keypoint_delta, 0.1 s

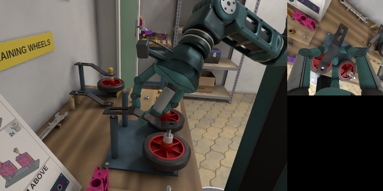R 12 203 344, -51 86 7, 11 -2 99, 31, tips 0 -30 153, 19 11 152, -18 10 153. Base. Camera 329, 2 43 90, 100 -4 0

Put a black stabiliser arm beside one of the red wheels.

R500506500502500515498500485t500509497i499499499m502499499 B500500500
